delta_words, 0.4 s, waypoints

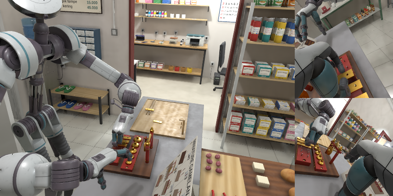R -108 626 670, 33 87 36, 58 -48 66, 119, tips 21 -14 152, 30 130 154, 6 130 154. L -128 693 937, -6 100 -3, 17 4 98, 7, tips 24 -38 134, 27 -74 136, 9 -56 79. Base. Camera 1620, 1 41 91, 100 -4 0

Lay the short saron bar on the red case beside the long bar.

R right 0 tipaway 0t500500500i500500500m500500500 L left 3 down 11 near 10 tipaway 0 close 7t500491496i501508496m500500501 B500500500
